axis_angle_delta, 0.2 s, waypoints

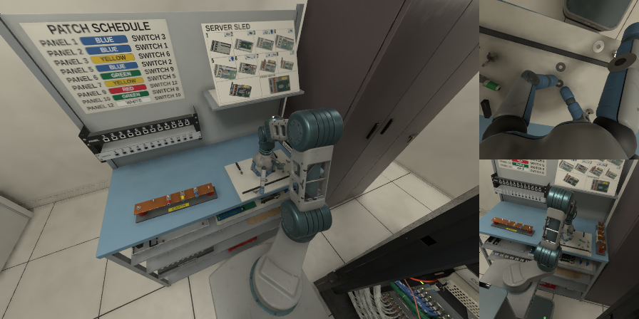R 487 -171 26, 0 0 -100, 46 89 0, 14, tips 0 -17 157, 124 0 138, 0 16 157, -124 0 138. Base. Camera 16 134 674, 67 -25 -70, -35 -94 0

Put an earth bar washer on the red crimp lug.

position: 0.0 0.0 -0.1; rotation: -0.04 0.18 -0.98 0.6; gripper: 0.0; thumb: 0.0 0.9 0.0; index: 0.0 0.0 0.0; middle: 0.0 -0.8 0.0
base: 0.0 0.0 0.0
